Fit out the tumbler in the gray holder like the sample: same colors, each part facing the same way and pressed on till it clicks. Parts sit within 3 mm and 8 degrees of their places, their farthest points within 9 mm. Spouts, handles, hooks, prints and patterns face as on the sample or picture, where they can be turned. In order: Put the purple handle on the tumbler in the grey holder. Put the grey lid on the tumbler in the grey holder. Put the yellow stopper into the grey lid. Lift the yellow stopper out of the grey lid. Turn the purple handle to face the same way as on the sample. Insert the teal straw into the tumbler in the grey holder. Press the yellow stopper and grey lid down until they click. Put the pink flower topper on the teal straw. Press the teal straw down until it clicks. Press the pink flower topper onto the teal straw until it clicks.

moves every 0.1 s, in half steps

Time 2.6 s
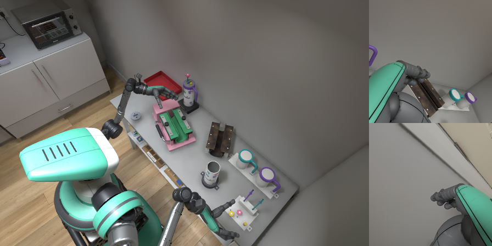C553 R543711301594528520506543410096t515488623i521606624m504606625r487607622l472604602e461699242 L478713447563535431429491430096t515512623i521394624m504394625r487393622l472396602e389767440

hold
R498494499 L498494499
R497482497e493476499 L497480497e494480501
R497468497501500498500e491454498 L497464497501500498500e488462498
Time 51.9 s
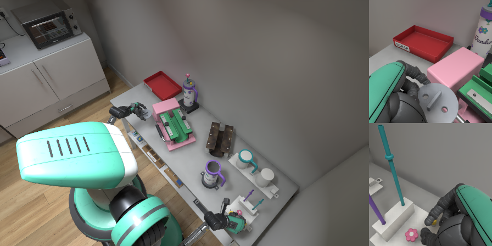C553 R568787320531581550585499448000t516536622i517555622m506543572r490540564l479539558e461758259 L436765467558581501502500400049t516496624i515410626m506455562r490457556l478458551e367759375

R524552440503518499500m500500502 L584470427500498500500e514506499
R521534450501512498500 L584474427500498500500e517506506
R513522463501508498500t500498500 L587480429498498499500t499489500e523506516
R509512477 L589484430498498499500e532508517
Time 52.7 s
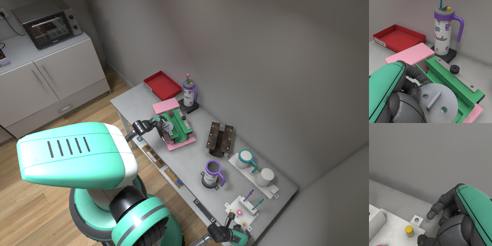C553 R574798305539579548578500437015t515525624i515568625m506543574r490540566l479539560e460758258 L474756434558581503505500400049t515496624i515410626m506455562r490457556l478458551e380763380

L579494419e554504523
L577496415e556502527
L576496413e561500530
L576496413e567492540
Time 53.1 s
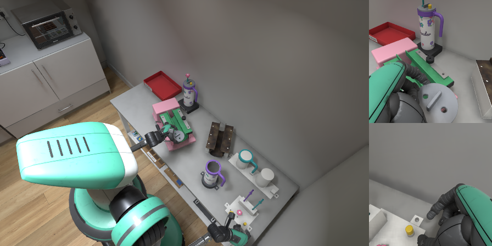C553 R574798306539579548578500437015t515525624i515568625m506543574r490540566l479539560e460758258 L490755417558581504506501400049t515496624i515410626m506455562r490457556l478458551e392763386

L573498413498500499500e575490527
L573498413e578494495
L571498410e580496469
L569498409e577492458
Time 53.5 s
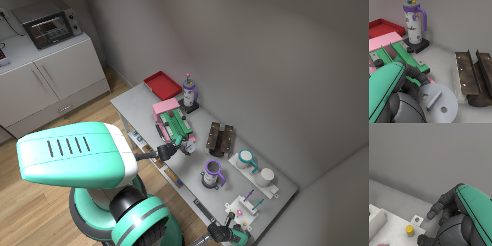C553 R574798306539579548578500437015t515525624i515568625m506543574r490540566l479539560e460758258 L506754398558581504507500400049t515496624i515410626m506455562r490457556l478458551e408761386

L567498412e573484472
L563498419e574474498
L554498430e568470515
L544498442e560470517
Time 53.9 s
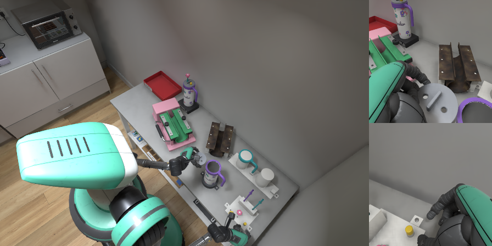C553 R574798305539579548578500437015t515525624i515568625m506543574r490540566l479539560e460758258 L519754381558581505507501400049t515496624i515410626m506455562r490457556l478458551e423757384

L529498459e542476511
L518498474e525484506
L507500488e511492502
hold
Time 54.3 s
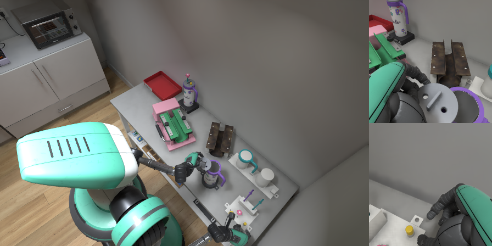C553 R574798306539579548578500437015t515525624i515568625m506543574r490540566l479539560e460758258 L523754375558581504506501400049t515496624i515410626m506455562r490457556l478458551e430753385

hold
hold
L522500499e520488505
L545502499500498500500e539472509
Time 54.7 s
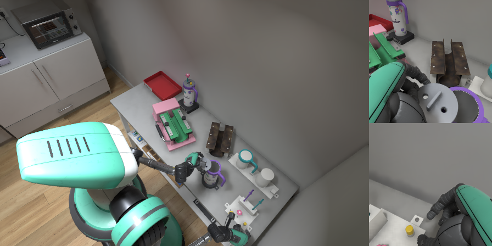C553 R573798306539579548578500437015t515525624i515568625m506543574r490540566l479539560e460758258 L525754375558581504506500400049t515496624i515410626m506455562r490457556l478458551e431752386

L558502497e548464510
L555502498502498501500e544464508
L540502499e533472508
L523504500e521480508
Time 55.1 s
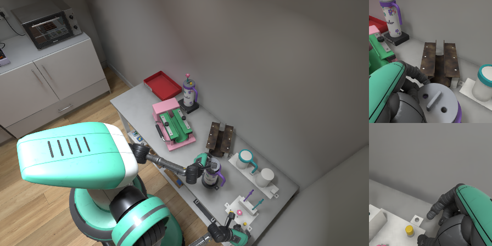C553 R574798306538579548578500437015t515525624i515568625m506543574r490540566l479539560e460758258 L535755374558581506508501400049t515496624i515410626m506455562r490457556l478458551e440745387

L510508499e508488510
L503514499e503494511
L499516502e499496513
L499518502e499498513
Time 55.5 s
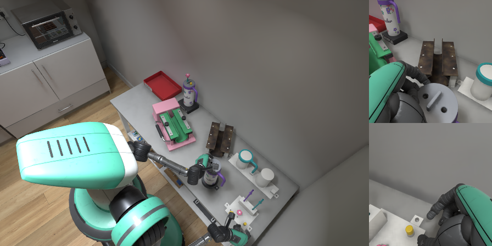C553 R574798306539579548578500437015t515525624i515568625m506543574r490540566l479539560e460758258 L537758374558581506508501400049t515496624i515410626m506455562r490457556l478458551e441743389

L500516500t501489501e500496512
L500516500e499496509
L500508500e499498506
hold
